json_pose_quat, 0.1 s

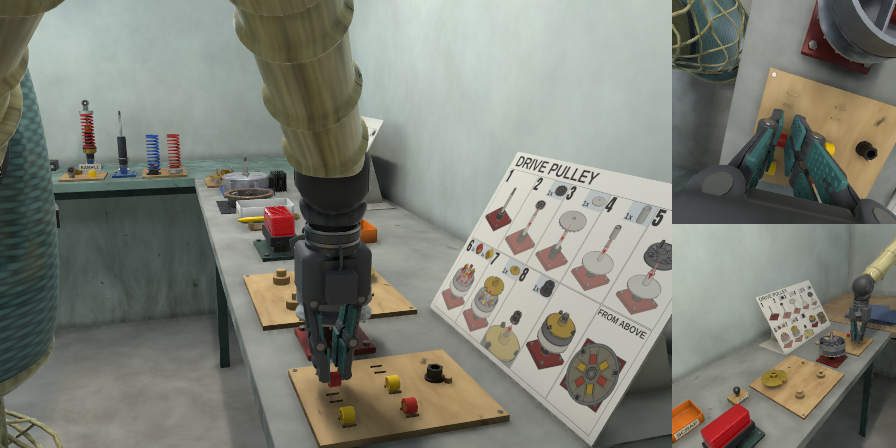R 457 -357 854, 2 8 -100, 97 -26 0, 13. Camera 122 -948 1186, 49 84 -23, 87 -50 0
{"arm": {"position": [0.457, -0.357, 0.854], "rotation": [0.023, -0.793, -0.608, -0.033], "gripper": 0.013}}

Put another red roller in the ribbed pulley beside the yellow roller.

{"arm": {"position": [0.468, -0.345, 0.882], "rotation": [0.028, -0.816, -0.577, -0.027], "gripper": 0.008}}
